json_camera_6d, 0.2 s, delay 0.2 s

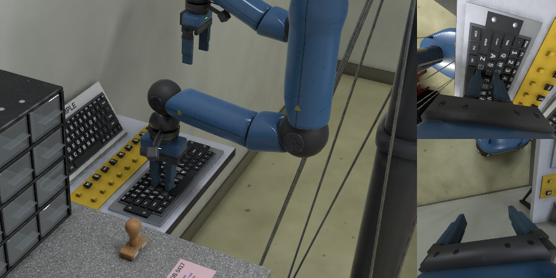R -35 -241 1940, -5 85 52, -42 45 -79, 94. L -106 100 1602, -6 85 52, -92 -25 31, 25. Base. Camera 952, 5 -85 -52
{"right": {"position": [-0.035, -0.241, 1.940], "rotation": [0.906, 0.258, -0.334, -0.419, 0.454, -0.786], "gripper": 0.094}, "left": {"position": [-0.106, 0.100, 1.602], "rotation": [-0.394, 0.458, -0.797, -0.917, -0.250, 0.310], "gripper": 0.025}, "base": [0.000, 0.000, 0.000]}

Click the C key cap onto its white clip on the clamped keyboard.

{"right": {"position": [-0.036, -0.241, 1.941], "rotation": [0.906, 0.258, -0.335, -0.419, 0.455, -0.786], "gripper": 0.094}, "left": {"position": [-0.107, 0.097, 1.600], "rotation": [-0.386, 0.461, -0.799, -0.921, -0.246, 0.302], "gripper": 0.025}, "base": [0.000, 0.000, 0.000]}
